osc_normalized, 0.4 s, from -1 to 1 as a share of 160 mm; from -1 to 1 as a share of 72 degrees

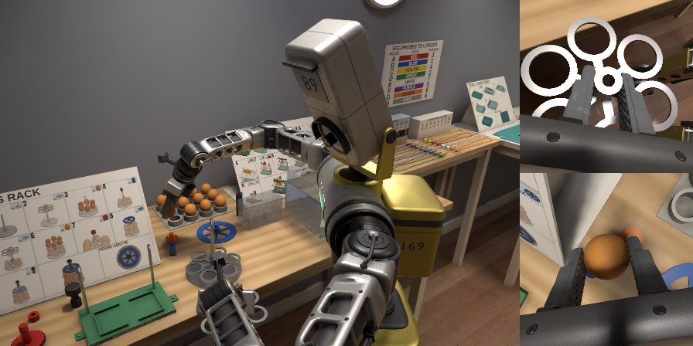R 547 -274 1022, 46 -8 -88, -18 -98 0, 41. L 304 92 988, 2 -72 -70, -100 -3 0, 23. Base. Camera 197 770 1617, 6 -91 -41, -100 -7 0

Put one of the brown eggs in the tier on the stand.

[-0.300, 0.505, 0.043, -0.004, -0.004, -0.055, 0.35, 0.000, 0.000, 0.000, 0.000, 0.000, 0.000, 1.00, 0.000, 0.000, 0.000]
